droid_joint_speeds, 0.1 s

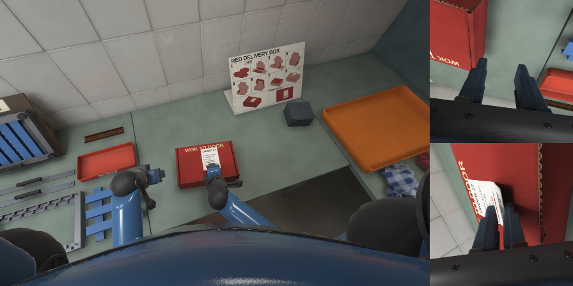R joints -47 -17 106 -38 -56 -35, 415 -19 98, 75 6 -66, -66 -6 -75, 12. L joints 3 -24 132 8 -82 4, 377 202 158, 43 -11 -89, -8 98 -17, 40. Torso joints 780. Base. Head -5 61. Camera 95 -6 888, 49 -4 -87, -8 -100 0

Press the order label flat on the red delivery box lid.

[-0.30, -0.22, 0.22, -0.37, -0.06, 0.40, 0.87, -0.02, -0.01, 0.01, -0.01, 0.01, 0.02, 0.57, 0.000, 0.000, 0.000, 0.00, 0.00, 0.00]
